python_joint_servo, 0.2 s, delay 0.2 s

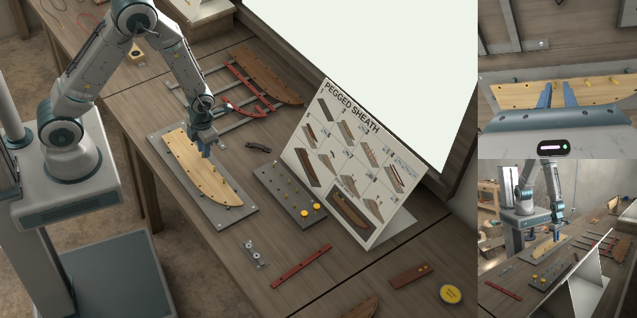R joints 5 33 2 129 -4 18 -11, 443 -15 854, 0 0 -100, 22 -98 0, 22. Torso joints 553. Base. Camera 128 -1191 2190, 23 62 -75, 94 -35 -1
arm.servo_j([0.079, 0.584, 0.043, 2.250, -0.064, 0.308, -0.201])
arm.gripper.move(0.022)
torso.move(0.553)
base.move(0.000, 0.000, 0.000)

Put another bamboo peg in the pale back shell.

arm.servo_j([0.243, 0.639, 0.059, 2.036, -0.087, 0.470, -0.337])
